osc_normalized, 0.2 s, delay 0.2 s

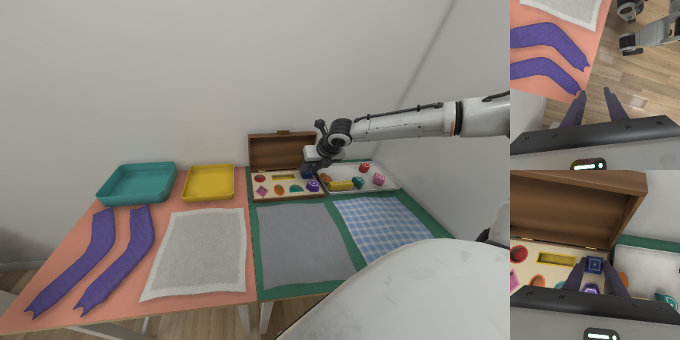R 493 -507 828, 42 -19 -89, -42 -91 -1, 43. L 400 300 934, 0 0 -100, -100 0 0, 44. Base. Head -31 39. Camera 144 -44 1273, 66 -40 -64, -51 -86 0

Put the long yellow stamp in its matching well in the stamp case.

[-0.111, -0.069, 0.032, 0.037, 0.115, -0.012, -0.29, 0.000, 0.000, 0.000, 0.000, 0.000, 0.000, 0.31, 0.000, 0.000, 0.000, 0.000, 0.000]
